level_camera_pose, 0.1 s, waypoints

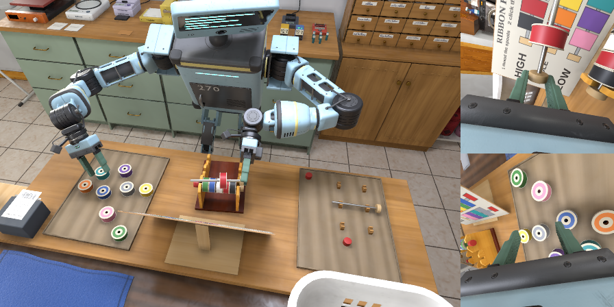R -463 809 679, 37 84 -40, -89 44 12, 62. L 42 751 592, -17 40 -90, 0 91 41, 30. Base. Camera 955, 0 73 68, 100 0 0
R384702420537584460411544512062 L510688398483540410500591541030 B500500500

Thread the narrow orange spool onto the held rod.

R371706424519588456402522501062 L510688398484540410500591541000
